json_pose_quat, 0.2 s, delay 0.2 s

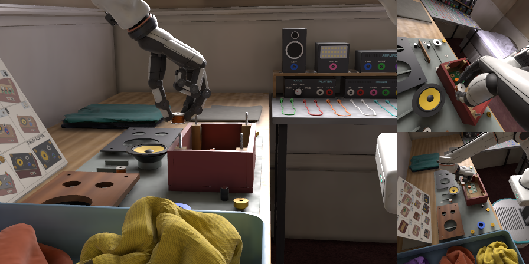R 616 5 147, 2 -1 -100, -75 -66 -1, 22, tips 22 46 176, 34 90 178, 9 88 178, -15 60 80, -31 60 72. Base. Camera 257 999 347, 29 -93 -23, -96 -29 -2
{"arm": {"position": [0.616, 0.005, 0.147], "rotation": [0.001, -0.910, 0.414, -0.010], "gripper": 0.022, "thumb": [0.022, 0.046, 0.176], "index": [0.034, 0.090, 0.178], "middle": [0.009, 0.088, 0.178], "ring": [-0.015, 0.060, 0.080], "little": [-0.031, 0.060, 0.072]}, "base": [0.000, 0.000, 0.000]}

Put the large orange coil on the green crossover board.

{"arm": {"position": [0.575, -0.003, 0.144], "rotation": [-0.001, -0.781, 0.625, 0.002], "gripper": 0.007, "thumb": [0.023, 0.059, 0.173], "index": [0.033, 0.082, 0.176], "middle": [0.009, 0.082, 0.175], "ring": [-0.014, 0.060, 0.080]}}
